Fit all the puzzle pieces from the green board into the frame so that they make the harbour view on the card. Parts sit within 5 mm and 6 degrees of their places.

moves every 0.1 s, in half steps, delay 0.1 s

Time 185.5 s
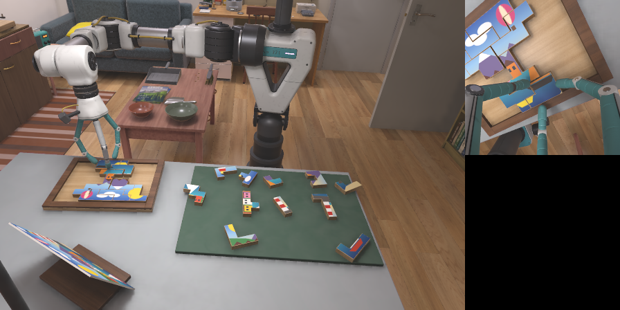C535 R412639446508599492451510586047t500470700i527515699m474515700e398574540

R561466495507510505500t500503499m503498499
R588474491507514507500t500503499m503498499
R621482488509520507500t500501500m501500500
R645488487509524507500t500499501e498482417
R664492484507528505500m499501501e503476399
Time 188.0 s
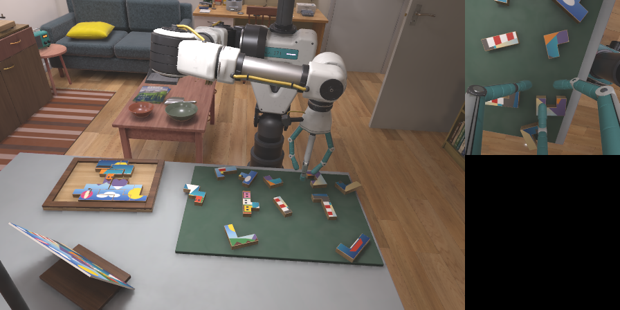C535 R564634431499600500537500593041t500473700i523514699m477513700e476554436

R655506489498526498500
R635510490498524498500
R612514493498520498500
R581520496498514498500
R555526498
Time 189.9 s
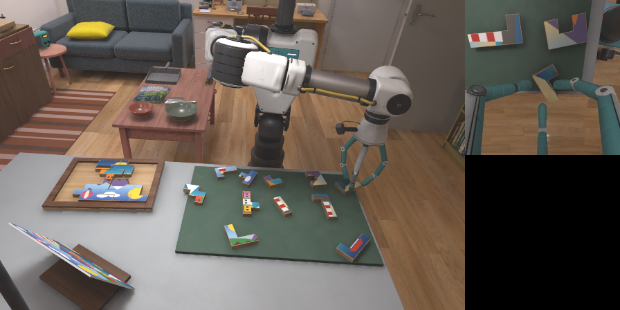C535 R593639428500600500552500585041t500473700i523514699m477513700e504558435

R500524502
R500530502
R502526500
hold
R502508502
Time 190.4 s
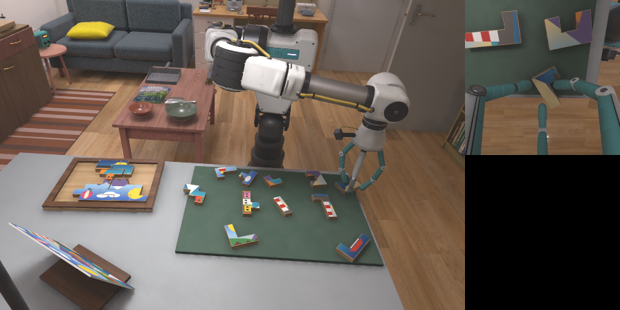C535 R593643428500600500552500585041t500473700i523514699m477513700e504560434

hold
Rt500503500i498499501m503498500
Rt500506500i497498501m505497500
Rt500506500i496497500m505497500
Rt500501500i499499500m501499500
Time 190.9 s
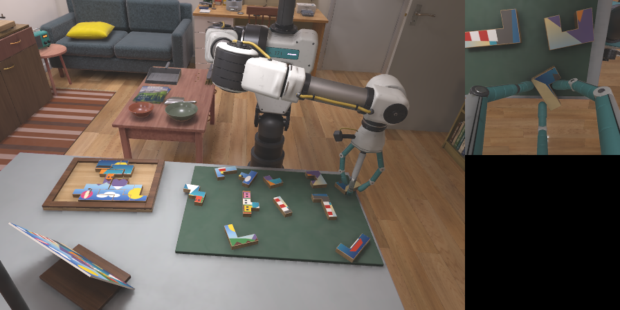C535 R593644428500600500552500585031t500479700i520512700m481511700e505561434

Rt500503499i496497499m504498499
Ri496498499
Ri496498499
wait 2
R502482502
R500466502
R488446500500496500500
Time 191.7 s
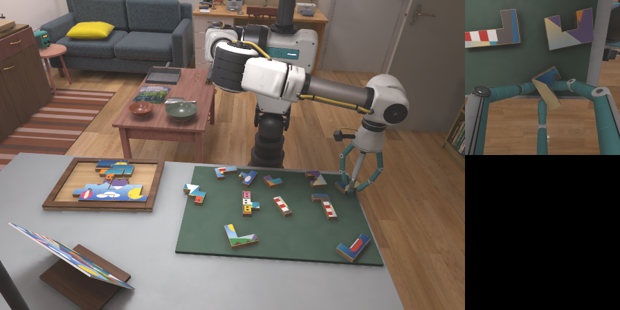C535 R593644428500600500552500585027t500481699i519511700m483509699e505561434

R471438502500488500500
R443444500500478500500
R413458501500466500500i497497499m502500500
R381470500500454500500
R354480500500444500500
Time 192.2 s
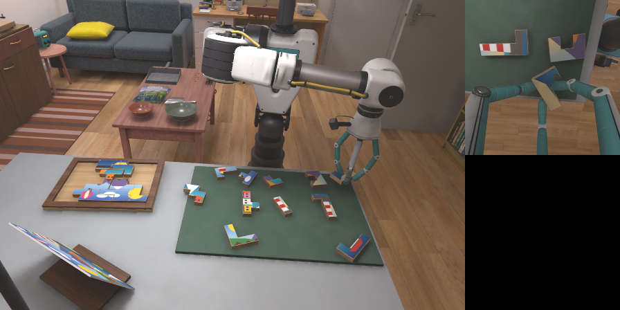C535 R583633428500600500541500591027t500481699i519511700m483509699e492555435

R338488500500438500500i496499499
R330494503500436502500e335508532
R329496505500434502500e336510544
R329496505500434502500i497498499e338510557
R331496507502432502500
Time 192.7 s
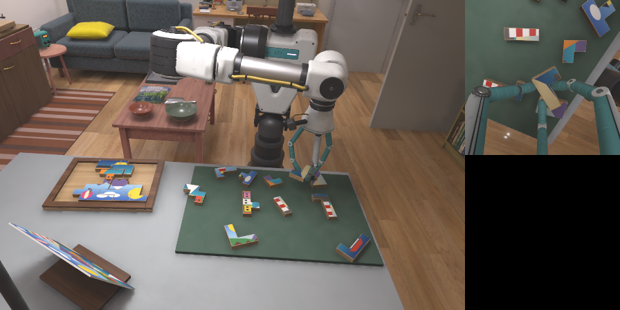C535 R551631428500600500500500600027t500481699i519511700m483509700e459556441

R331498507502432502500
R333498509502434502500
R332498511500434502500
R332498513500434502500
R332498515500432502500e374522623
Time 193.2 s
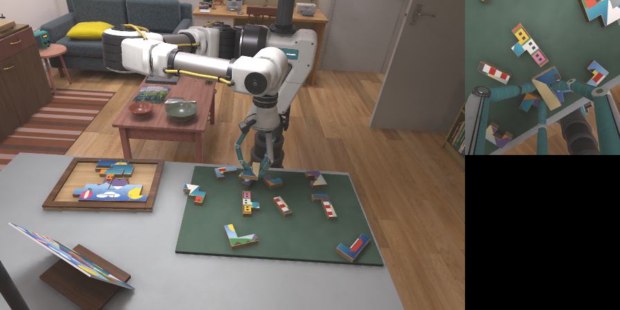C535 R516631429501600500455500590027t500481699i519511700m483509700e429561459

R334498517500432502500e383520632
R335498520500432502500e394522638
R335498522500434502500e406522644
R335498524500434502500m502500499
R336498526502432502500
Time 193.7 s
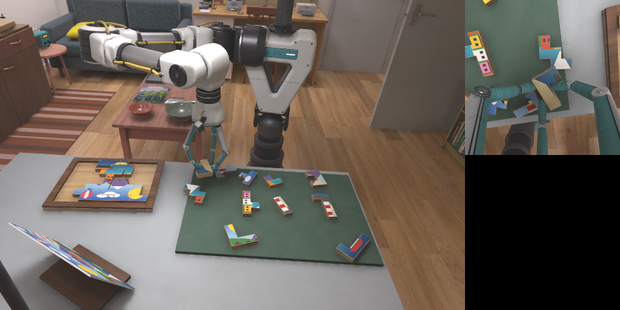C535 R483631432501600499420501560027t500481699i519511700m483509699e408565486

R336498528502432502500
R336498530500432502500i497498499
R335500532500432502500
R335500534500432502500
R337500536500432502500
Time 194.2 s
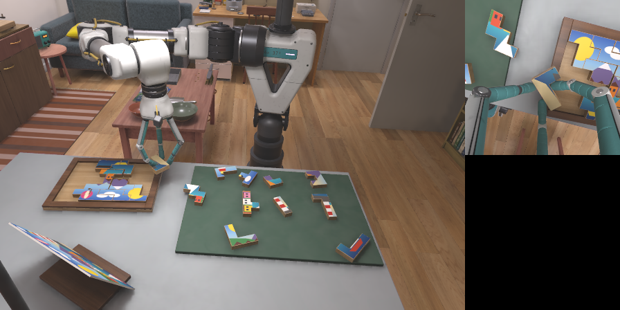C535 R449632438500600500402501519027t500481699i519511700m484509699e399570513

R337500536500432502500
R339502538500434502500
R342504539500436502500
R351506536500438502500
R372512533500446502500i496498499
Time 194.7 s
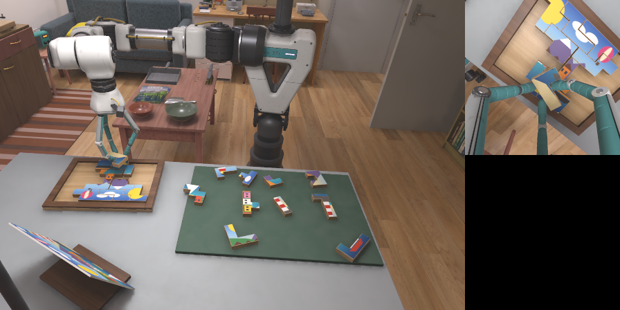C535 R420632444501600500402501478027t500481699i519511700m484509699e398572529

R395516529502454502500
R424524521500466502500
R450530513500478502500
R473524508500488502500
R489514504
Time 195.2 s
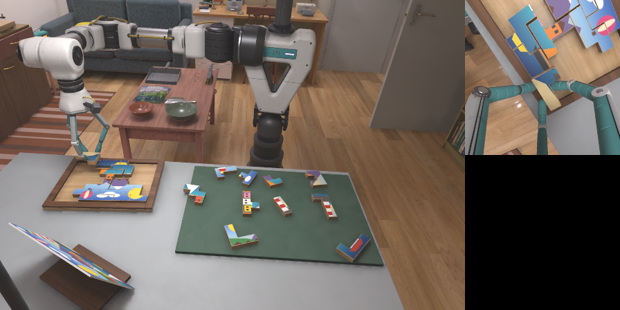C535 R399636449501600500413500451027t500481699i519511700m484509699e398574538

hold
hold
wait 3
R504496503
R506494501
hold
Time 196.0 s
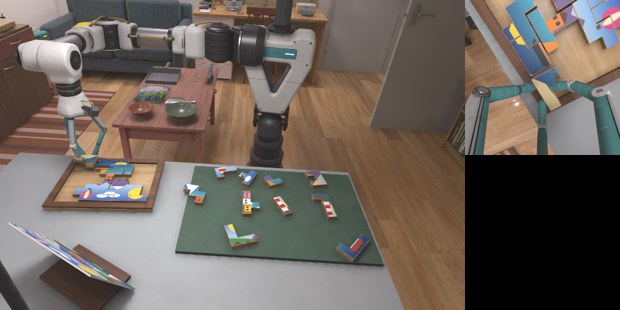C535 R398639449500600500414500449027t500481699i519511700m484509699e398574538

hold
hold
hold
R502502502
R499506504
R499510504
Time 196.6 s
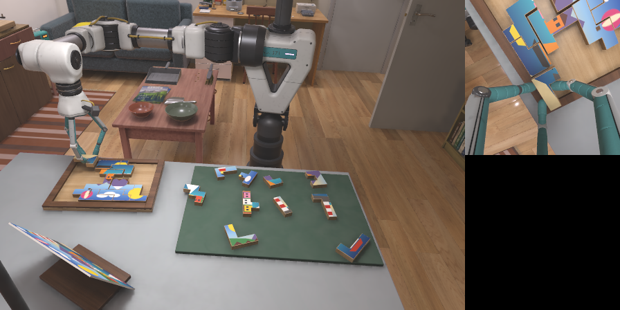C535 R398639449500600500414500449027t500481699i519511700m484509699e398574538

R501510504
R504508503
hold
R504504499506500501500
R505504497510500500500i497498499
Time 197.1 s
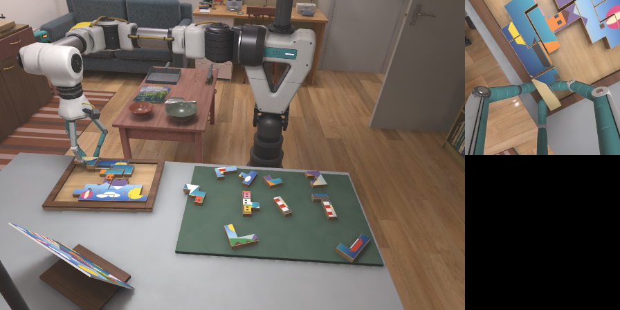C535 R398641449500600500414500449027t500481699i519511700m484509699e398574539

R505506497514500500500
R503506496512500500500m501500500
Ri499500500
Rt500499500i501500500m499500500
Rt500498500i501501500m499501500
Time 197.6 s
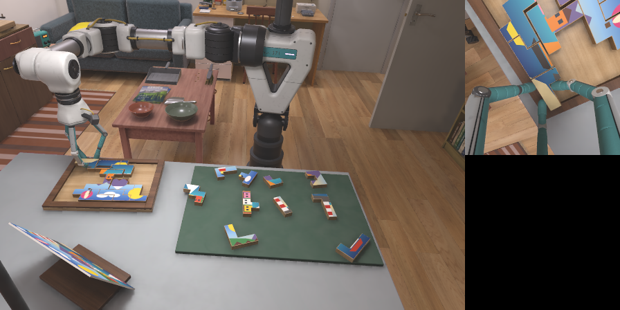C535 R398642449500600507414504449028t500481699i520511700m483509699e398574533

Rt500497500i502501500m498501500
Rt500497500i502501500m497502500
Rt500497500m496502500
Rm497502500
hold
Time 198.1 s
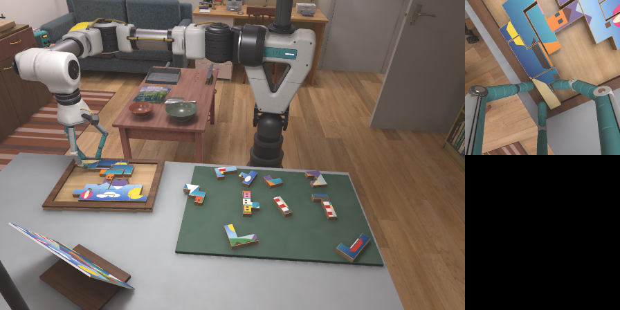C535 R398642449500600508414504449037t500476699i522512700m479512699e398574533

Rt500499500
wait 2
R502480502t500501500i497499499m502499500
R504464503i496498499m503499500
R516454500498498500500i498499499m501500500
R533454499496496499500t500502500i498499500m502499500
R559464497494492499500t500501500i501501500m499500500
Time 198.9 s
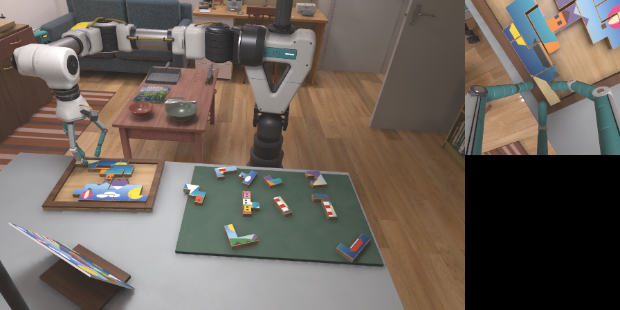C535 R398639449500600507414504449033t500476699i519511699m480511699e398574533

R586474495494488499500t500501500i498499500m502499500
R617482489494484499500i501501500m499501500e498494488
R642488485494480499500e498492473
R658492483494478499500t500499500e498490461
R664494484494478499500e499490451
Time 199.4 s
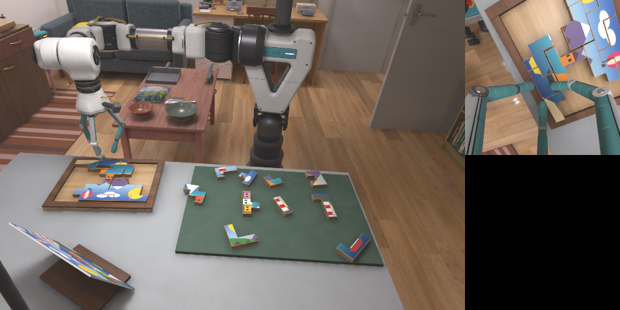C535 R418634446500600503420501440033t500477699i520512699m480512699e398572529

R666496485494478499500e504488432
R666496483496478499500
R668496483498478498500
R668498483500478498500
R668498483500478498500e529484377
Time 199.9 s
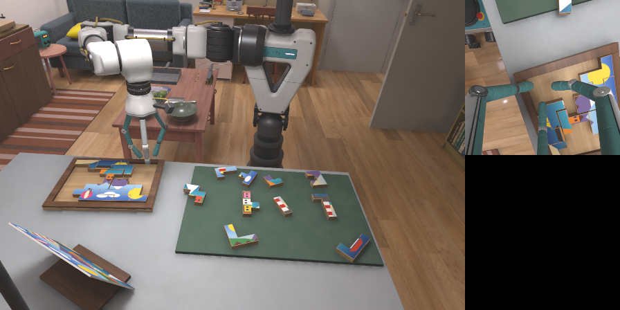C535 R451633442499600500430499429034t500476699i520512699m480512699e400569511

R668498483500476498500e540480368
R666498483500476498500
R666498484500476498500
R666500482500478498500
R666500482500478500500e588486359
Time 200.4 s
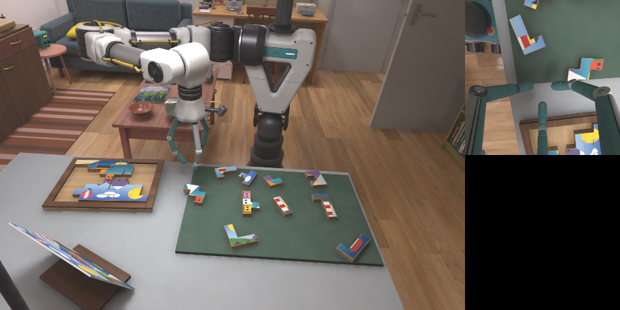C535 R484633438500600500442500418034t500476699i520512699m480512699e411566481

R668500483500478500500e599488363
R666502484498478500500e612488371
R662502486498478498500e614492386
R654506487498480498500e614496400
R633510488500482498500
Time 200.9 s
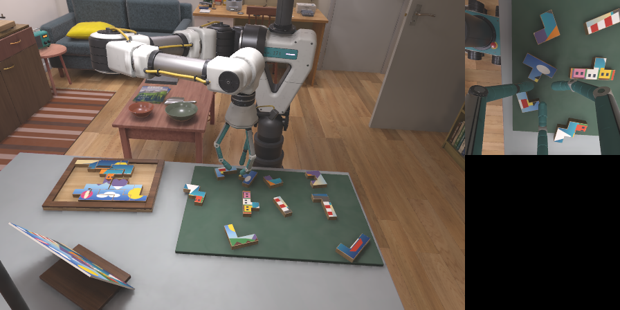C535 R516634434499600500455500411034t500476699i520512699m480512699e434563455

R611514490500484498500
R580520492
R553524496498492500500
R531520499498496500500
hold
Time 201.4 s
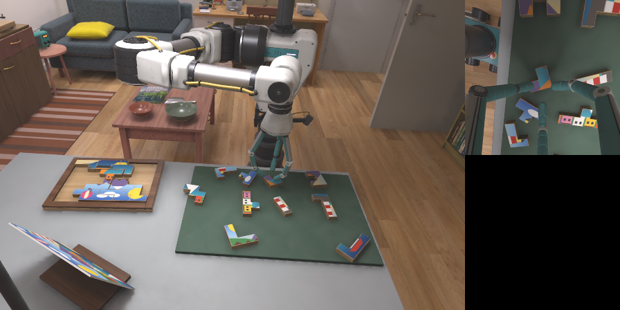C535 R534637432500600500463500407034t500476699i520512699m480512699e446564446

hold
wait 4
R502500502
hold
hold
R500510502
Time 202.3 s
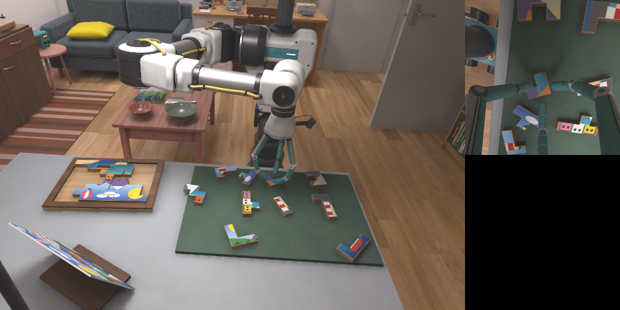C535 R535639432500600500464500407034t500476699i520512699m480512699e448565445

R500522502500498500500
R500528502
R502526502
hold
R502508502
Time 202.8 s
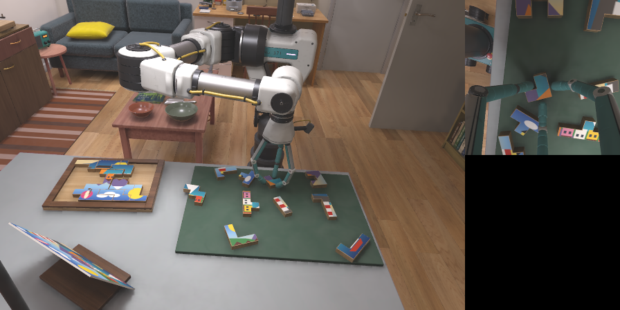C535 R535643432500600500465500407034t500476699i520512699m480512699e447567445

hold
Rt500502500i499499500m502499500
Rt500504500i497498500m504498500
Rm504498500
Rt500504500i497498500m503498500
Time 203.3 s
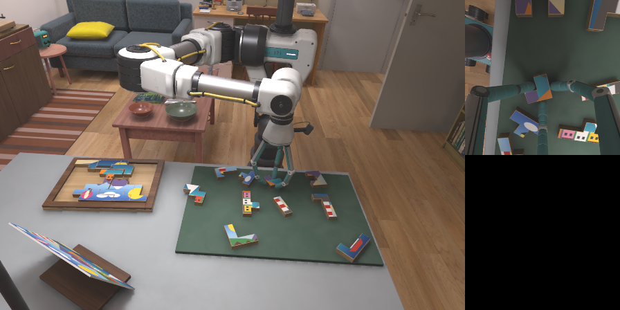C535 R535644432500600500465500406028t500480699i518511699m483510699e447568445

Rt500501500i499499500
Ri498499499
hold
Rm502499499
Ri499500500
hold
Ri499499500
Rm501499500
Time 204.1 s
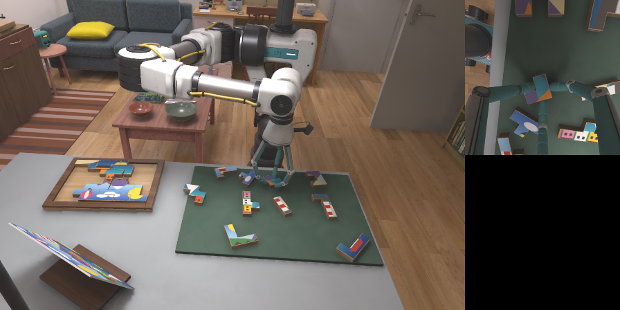C535 R535644432500600500465500406026t500480699i517510699m484510699e447568445

hold
R504496503
R504482503
R502466502500502500500
R492448501500510500500
R478440501500520500500
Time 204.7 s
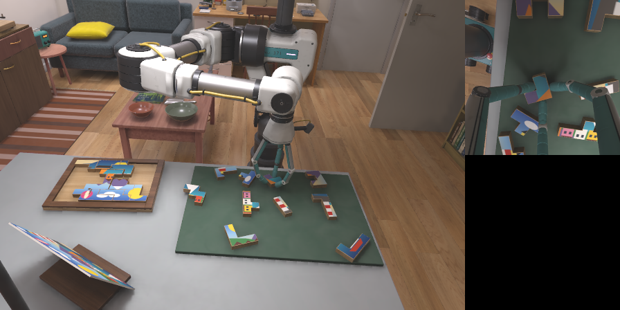C535 R535642432500600500464500407026t500480699i517510699m484510699e447567445

R456446499500538500500
R431456500500554500500e437476545
R403472500500576500500e414484564
R383480501502594500500e397488582
R368488501502604500500
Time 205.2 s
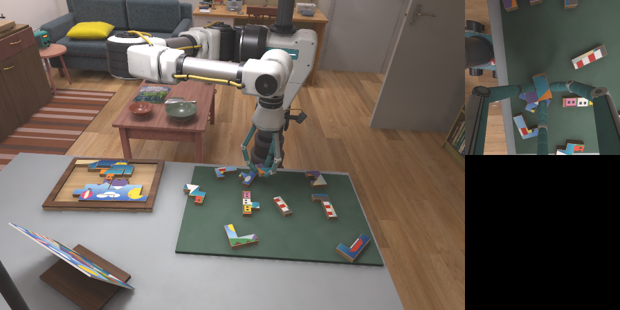C535 R525633432500600500441500420026t500480699i517510699m484510699e438562451

R362492502502610502500
R362494502500612502500
R362496504500612502500
R362498504500612502500e416506615
R362498504500612502500
